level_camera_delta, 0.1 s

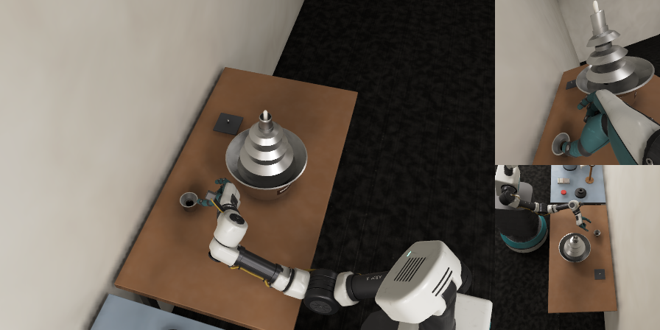R -168 1256 863, -67 54 50, 59 0 80, 49, tips 15 3 125, 15 90 126, 6 44 74, -10 40 66, -22 38 59. Base. Camera 1397, -3 79 61, 100 4 0

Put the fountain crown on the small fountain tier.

R490542508500485500499t500500500i500500500m500500500r500500500l500500499 B500500500
